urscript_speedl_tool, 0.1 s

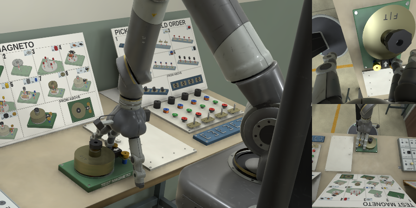R -8 734 1248, -2 100 3, -53 -4 84, 152, tips 0 -93 176, 30 125 157, 0 88 179, -30 124 157. Camera 778, 5 40 91, 99 -11 0

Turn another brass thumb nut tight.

speedl(in_tool([-0.025, 0.038, 0.001, 0.00, 0.00, -0.03]), a=5)
rq_move(0)
set_thumb([0.000, 0.000, 0.000])
set_index([0.000, 0.000, 0.000])
set_middle([0.000, 0.000, 0.000])
set_ring([0.000, 0.000, 0.000])
